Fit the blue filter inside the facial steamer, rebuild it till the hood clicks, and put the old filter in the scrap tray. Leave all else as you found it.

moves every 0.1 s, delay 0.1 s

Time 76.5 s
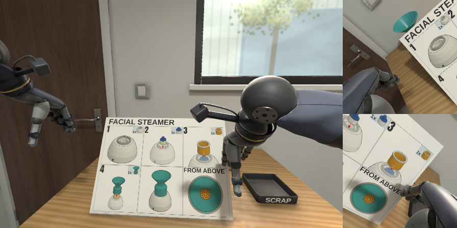C511 R537555334500600500515500599096t515488623i521606624m504606625r487607622l472604602e604531278 L419534348500600500485500401096t515512623i521394624m504394625r487393622l472396602e378537276 E509511

hold
R500499500 L500499500
R500497500e500497500 L500497500e500497500
R500493500e500493500 L500493500e500493500
R500490499e500489500 L500489499e500490500
R500487499e500487500 L500487499e500487500
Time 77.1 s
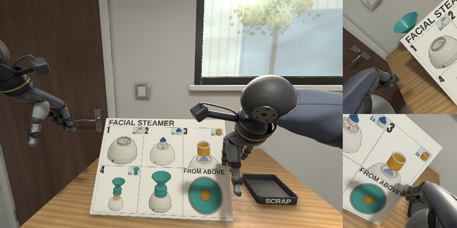C511 R537554334500600500515500599096t515488623i521606624m504606625r487607622l472604602e604530278 L419534348500600500485500401096t515512623i521394624m504394625r487393622l472396602e378537276 E509511

R500484500e500484500 L500484500e500483500
R500480500e500481500 L500481500e500481500
R500478500e500479500 L500478500e501479501
R500475500e499478500 L500475500e502477501
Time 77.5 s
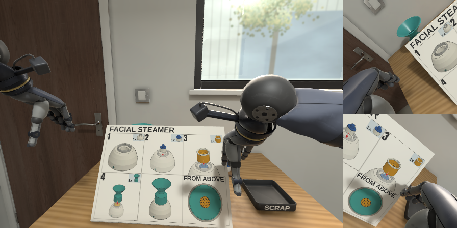C511 R536554334500600500515500599096t515488623i521606624m504606625r487607622l472604602e604529278 L419533348500600500485500401096t515512623i521394624m504394625r487393622l472396602e378536276 E509511

R500476500e499478500 L500476500e501478501
R501478499e500479500 L501478499e500479500
R501479500e500479500 L501479500e500479500
R500479500e500479500 L500479500e500479500
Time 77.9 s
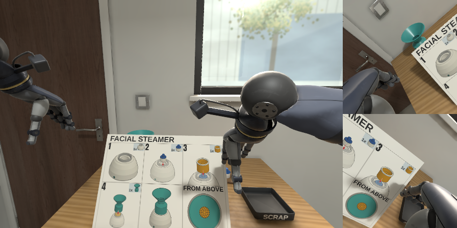C511 R537553334500600500515500599096t515488623i521606624m504606625r487607622l472604602e604529278 L419532348500600500485500401096t515512623i521394624m504394625r487393622l472396602e378535277 E509511

R500479500e500479500 L500479500e500479500
R500479500e500479500 L500479500e500479500
R500479500e500479500 L500479500e500479500
R500478500e500479500 L500478499e500479500
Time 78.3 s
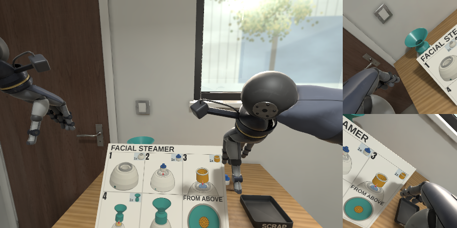C511 R537553334500600500515500599096t515488623i521606624m504606625r487607622l472604602e604529278 L419532348500600500485500401096t515512623i521394624m504394625r487393622l472396602e378535277 E509511

R500479500e500479500 L500479499e500479500
R500480499e501479500 L500480500e500480500
R500479499e500479500 L500479500e500479500
R500479500e500479500 L500479500e500479500
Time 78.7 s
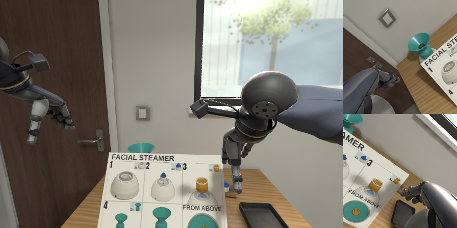C511 R537553334500600500515500599096t515488623i521606624m504606625r487607622l472604602e604529278 L419532348500600500485500401096t515512623i521394624m504394625r487393622l472396602e378535277 E509511

R500478500e500479500 L501478500e500478500
R500479500e500479500 L501479500e500478500
R500480500e500479500 L500479500e500479500
R500480500e500480500 L500480500e499480500
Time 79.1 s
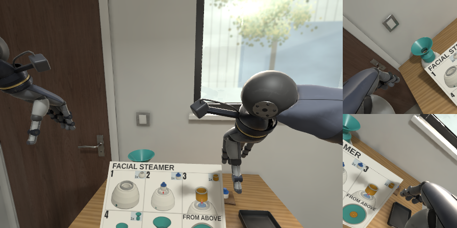C511 R536553334500600500515500599096t515488623i521606624m504606625r487607622l472604602e603529278 L419532348500600500485500401096t515512623i521394624m504394625r487393622l472396602e378535277 E509511

R500478500e500479500 L500479500e500479500
R500479500e500479500 L500479499e500479500
R501479499e500479500 L500479499e500479500
R501478499e500479500 L500478500e500479500
